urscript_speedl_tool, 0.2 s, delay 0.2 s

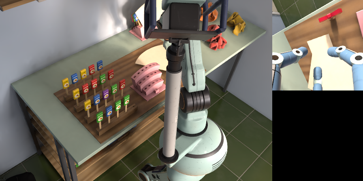R 301 1079 1314, 38 92 4, -91 36 21, 44, tips 0 -30 147, 26 15 147, -26 15 146. Base. Camera 1242, 4 73 69, 100 -6 0

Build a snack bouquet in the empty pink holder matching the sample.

speedl(in_tool([0.083, -0.046, 0.086, -0.32, 0.23, 0.59]), a=5)
rq_move(177)
set_thumb([0.000, 0.000, 0.000])
set_index([0.000, 0.000, 0.000])
set_middle([0.000, 0.000, 0.000])
set_base([0.000, 0.000, 0.00])
